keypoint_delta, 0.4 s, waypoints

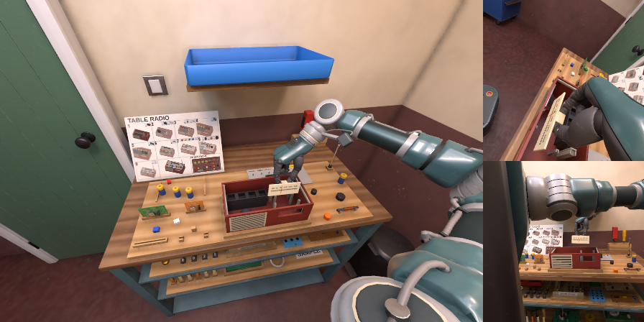R 129 399 379, -3 98 -18, -99 -6 -15, 5, tips 16 34 124, 16 62 125, 7 45 63, -10 43 56, -22 42 51. Base. Head -31 40. Camera 630, 0 64 77, 100 0 0

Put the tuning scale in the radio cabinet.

R538553508494499498503500499t501511497i501491497m500500500r500500500l501499501 B500500500
